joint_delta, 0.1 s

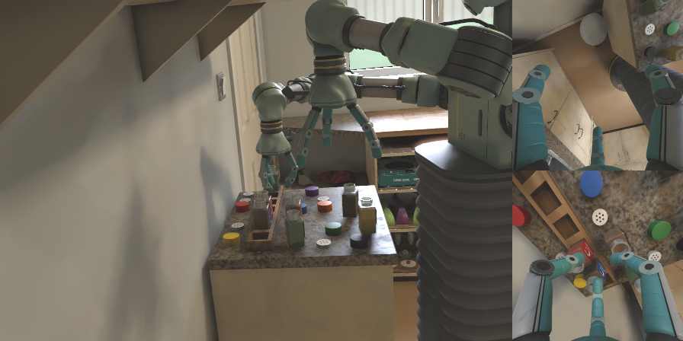R joints 96 28 -93 80 -121 110 86, 579 -165 135, 1 0 -100, -34 94 -1, 45, tips 0 -31 147, 26 15 147, -26 16 147. L joints 121 40 -96 93 -111 128 -81, 483 225 317, 0 0 -100, 0 -100 0, 142, tips 0 82 147, 71 -41 147, -71 -41 147. Torso joints 370. Base. Camera 661 1161 568, -2 -96 -28, -99 5 -10

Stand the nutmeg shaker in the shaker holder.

R494522499606508481448501t500500500i500500500m500500500 L500500500499500500499500 B500500500
